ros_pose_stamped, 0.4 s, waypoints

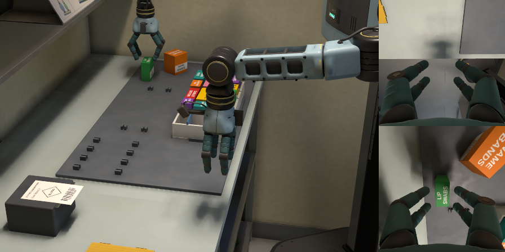R 512 -550 95, 0 0 -100, -89 45 0, 44, tips 19 -30 131, 19 31 131, -19 31 131, -19 -31 131. L 559 259 135, 0 0 -100, -51 -86 0, 49, tips 19 33 131, 19 -32 131, -19 -32 131, -19 32 131. Base. Camera 992 1365 810, -28 -85 -45, -95 31 0
right_pose: {position: {x: 0.5116, y: -0.5500, z: 0.0951}, orientation: {x: 0.525, y: -0.851, z: 0.000, w: 0.001}}
right_gripper: {position: 0.0444}
right_thumb: {thumb_x: 0.0187, thumb_y: -0.0299, thumb_z: 0.1308}
right_index: {index_x: 0.0186, index_y: 0.0306, index_z: 0.1311}
right_middle: {middle_x: -0.0186, middle_y: 0.0306, middle_z: 0.1311}
right_ring: {ring_x: -0.0186, ring_y: -0.0306, ring_z: 0.1311}
left_pose: {position: {x: 0.5593, y: 0.2587, z: 0.1351}, orientation: {x: -0.964, y: 0.266, z: 0.001, w: 0.002}}
left_gripper: {position: 0.0486}
left_thumb: {thumb_x: 0.0186, thumb_y: 0.0325, thumb_z: 0.1306}
left_index: {index_x: 0.0186, index_y: -0.0323, index_z: 0.1310}
left_middle: {middle_x: -0.0186, middle_y: -0.0324, middle_z: 0.1310}
left_ring: {ring_x: -0.0186, ring_y: 0.0322, ring_z: 0.1310}
base: {forward: 0.0000, left: 0.0000, turn_left: 0.000}

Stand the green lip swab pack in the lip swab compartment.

right_pose: {position: {x: 0.5114, y: -0.5495, z: 0.0757}, orientation: {x: 0.526, y: -0.851, z: 0.003, w: 0.002}}
right_gripper: {position: 0.0359}
right_thumb: {thumb_x: 0.0187, thumb_y: -0.0271, thumb_z: 0.1308}
right_index: {index_x: 0.0186, index_y: 0.0263, index_z: 0.1306}
right_middle: {middle_x: -0.0186, middle_y: 0.0262, middle_z: 0.1306}
right_ring: {ring_x: -0.0186, ring_y: -0.0263, ring_z: 0.1306}
left_pose: {position: {x: 0.5593, y: 0.2588, z: 0.1351}, orientation: {x: -0.964, y: 0.266, z: 0.001, w: 0.002}}
left_gripper: {position: 0.0485}
left_thumb: {thumb_x: 0.0186, thumb_y: 0.0323, thumb_z: 0.1306}
left_index: {index_x: 0.0186, index_y: -0.0326, index_z: 0.1310}
left_middle: {middle_x: -0.0186, middle_y: -0.0325, middle_z: 0.1311}
left_ring: {ring_x: -0.0186, ring_y: 0.0323, ring_z: 0.1311}
base: {forward: 0.0001, left: 0.0001, turn_left: 0.000}
